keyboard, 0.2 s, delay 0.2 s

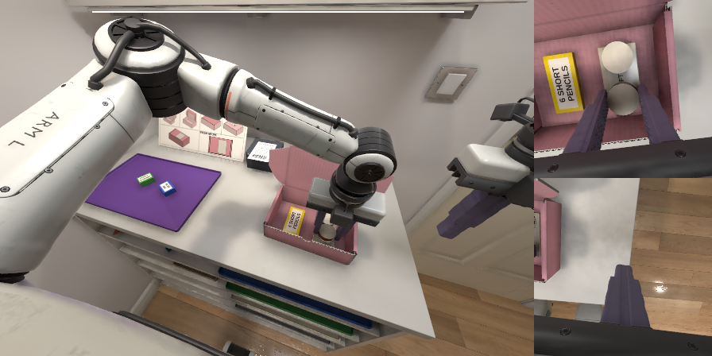R 346 304 182, 0 100 0, 94 0 -35, 0. L 152 403 236, 5 99 13, 93 0 -36, 41. Base. Head 17 43. Camera 451, 0 68 73, 100 0 0

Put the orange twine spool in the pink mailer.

L> a1 x8
